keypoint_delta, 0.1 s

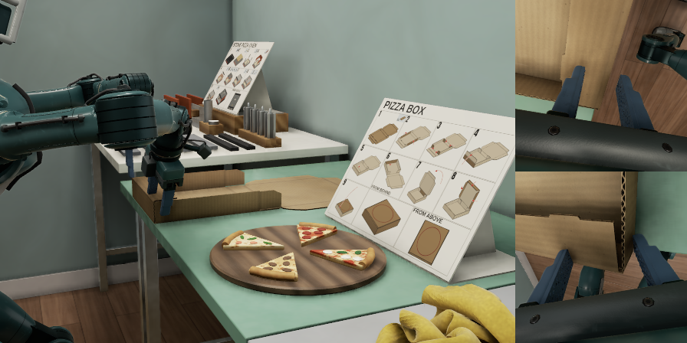R -220 349 1259, -21 91 35, 48 41 -78, 68. L -288 319 1406, 1 100 2, -92 1 -39, 36. Base. Camera 1198, 0 22 98, 100 0 0

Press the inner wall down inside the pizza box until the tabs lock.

R500507503506507492501499497 L502514501504500501492501495 B500500500
